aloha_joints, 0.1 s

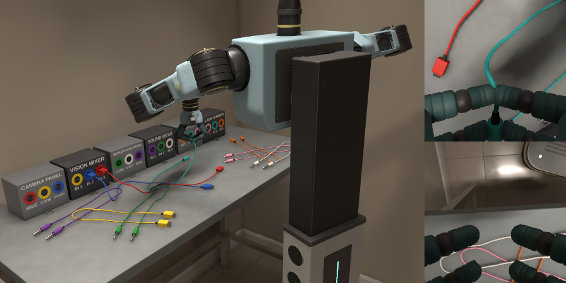R joints 28 95 -51 127 79 -69 -69, 332 -368 140, 0 0 -100, -26 97 0, 24, tips 19 -20 109, 19 20 109, -19 20 109, -19 -20 109. L joints 63 25 -76 87 65 -91 -56, 485 76 122, 0 0 -100, 42 91 0, 0, tips 19 4 106, 19 -6 107, -19 -11 107, -19 11 107. Torso joints 835. Base. Camera -801 770 641, 81 -49 -33, -53 -85 -4
[1.094, 0.428, -1.319, 1.519, 1.140, -1.586, -0.973, 0.00, 0.019, 0.004, 0.106, 0.019, -0.006, 0.107, -0.019, -0.011, 0.107, -0.019, 0.011, 0.107, 0.488, 1.661, -0.888, 2.224, 1.385, -1.206, -1.202, 0.21, 0.019, -0.020, 0.109, 0.019, 0.020, 0.109, -0.019, 0.020, 0.109, -0.019, -0.020, 0.109, 0.835, 0.000, 0.000, 0.000]

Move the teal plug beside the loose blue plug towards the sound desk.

[1.087, 0.312, -1.404, 1.255, 1.130, -1.434, -1.556, 0.00, 0.019, -0.009, 0.094, 0.019, 0.014, 0.085, -0.019, 0.010, 0.085, -0.019, -0.011, 0.085, 0.488, 1.661, -0.888, 2.224, 1.386, -1.206, -1.202, 0.22, 0.019, -0.020, 0.109, 0.019, 0.020, 0.109, -0.019, 0.020, 0.109, -0.019, -0.020, 0.109, 0.835, 0.000, 0.000, 0.000]
